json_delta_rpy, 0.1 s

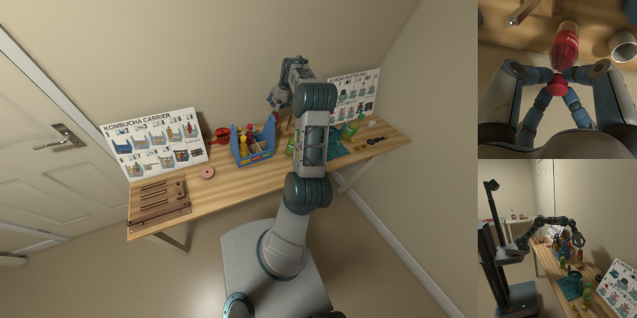R 747 -214 196, 36 -8 -93, 46 88 10, 23, tips 0 -21 155, 22 0 156, 0 21 156, -22 0 156. Base. Camera 14 149 733, 59 -11 -80, -19 -98 0

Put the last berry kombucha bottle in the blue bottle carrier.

{"arm": {"position": {"x": -1.3, "y": 6.3, "z": 22.4}, "rotation": {"roll": -0.2, "pitch": 0.2, "yaw": 0.4}, "grip": 0.05, "thumb": {"thumb_x": 0.0, "thumb_y": 2.6, "thumb_z": -2.0}, "index": {"index_x": -3.6, "index_y": 0.0, "index_z": -3.5}, "middle": {"middle_x": 0.0, "middle_y": -3.1, "middle_z": -3.5}, "ring": {"ring_x": 3.6, "ring_y": 0.0, "ring_z": -3.2}}}
